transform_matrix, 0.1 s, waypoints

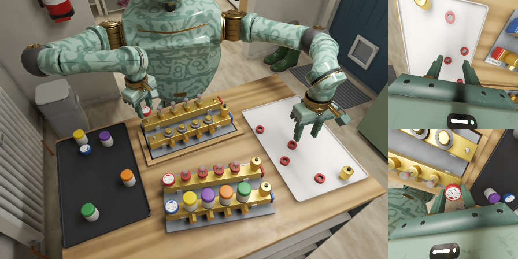R 419 -122 115, 0 0 -100, 77 -64 0, 36. L 599 374 125, 10 2 -100, 16 -99 0, 47. Base. Camera 1056 15 767, -63 3 -78, 10 99 -4
right matrix: 0.644 0.765 -0.001 0.419 0.765 -0.644 -0.004 -0.122 -0.004 0.002 -1.000 0.115; gripper: 0.036
left matrix: 0.982 0.163 0.098 0.599 0.162 -0.987 0.017 0.374 0.100 -0.001 -0.995 0.125; gripper: 0.047
base: 0.000 0.000 0.000

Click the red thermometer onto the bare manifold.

right matrix: 0.628 0.778 -0.002 0.418 0.778 -0.628 -0.006 -0.123 -0.006 0.002 -1.000 0.108; gripper: 0.026
left matrix: 0.912 0.384 0.146 0.622 0.378 -0.923 0.063 0.400 0.158 -0.002 -0.987 0.117
base: 0.000 -0.001 0.000
